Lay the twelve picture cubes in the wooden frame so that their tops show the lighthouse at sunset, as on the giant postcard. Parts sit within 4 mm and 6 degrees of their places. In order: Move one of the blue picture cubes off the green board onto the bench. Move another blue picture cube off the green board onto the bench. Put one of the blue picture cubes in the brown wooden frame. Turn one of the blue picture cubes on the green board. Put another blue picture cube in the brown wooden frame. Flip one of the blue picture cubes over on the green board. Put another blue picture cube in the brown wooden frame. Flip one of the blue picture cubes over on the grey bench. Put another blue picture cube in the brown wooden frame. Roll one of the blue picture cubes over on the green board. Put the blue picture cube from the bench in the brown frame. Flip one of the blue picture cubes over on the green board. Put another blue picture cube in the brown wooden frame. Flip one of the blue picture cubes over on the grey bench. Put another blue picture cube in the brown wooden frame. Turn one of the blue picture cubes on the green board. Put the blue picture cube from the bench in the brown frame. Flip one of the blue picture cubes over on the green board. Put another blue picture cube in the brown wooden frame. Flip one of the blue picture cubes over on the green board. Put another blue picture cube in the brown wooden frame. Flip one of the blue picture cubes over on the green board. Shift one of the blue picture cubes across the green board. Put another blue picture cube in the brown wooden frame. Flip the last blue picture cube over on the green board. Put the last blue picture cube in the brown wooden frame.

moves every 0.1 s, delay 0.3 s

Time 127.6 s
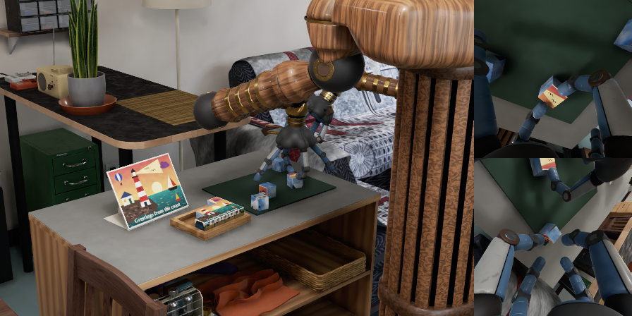C519 R547685838442578477428463558050t500465679i535500678m500535679r465500678e674633793 L544701791500600499462501593033t500525662i637500664m500472663r363500664e479623710

R494500498511479505500 L455481461499493500500t500494497i492500505m500508495r507500504e467492459
R493501498511479505500 L449491456499492500500i492500505r508500505e467498449
R492501498510478505500 L447497454499492500500i492500504m500509495r509500505e470502444
R493501498510477506500 L447499454499492500500e474501442
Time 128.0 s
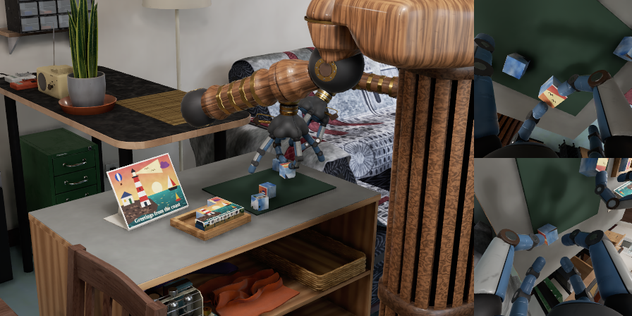C519 R545685837444578472418451530050t500465679i535500678m500535679r465500678e669631795 L537690785500600501458499591033t500525663i630500669m500473663r369500668e469618701

R493501498510477507500 L447500454499492500500i496500502r507500503e478500440
R494500498509477507500 L447500454499492500500t500494496i497500501r505500502e482498440
R494500498509478507500 L448500454499492500500e486497440
R494501498507481507500 L448500455499491500500e490495441
